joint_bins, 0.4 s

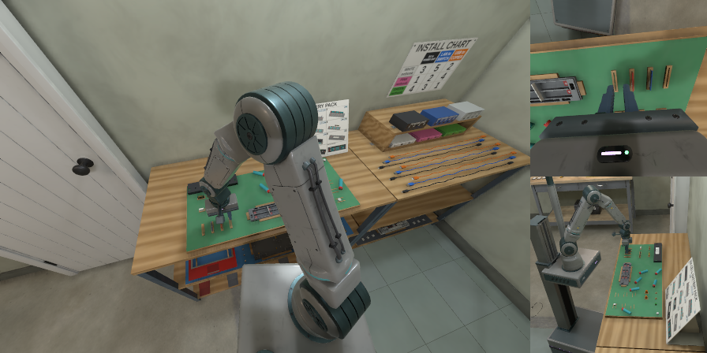R joints -36 28 12 122 -12 31 41, 353 298 73, 0 -1 -100, -26 97 -1, 16. Torso joints 551. Base. Camera 2 149 720, 66 -1 -75, -2 -100 0

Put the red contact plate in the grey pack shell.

116 138 126 120 126 126 139 37 128 128 128 128
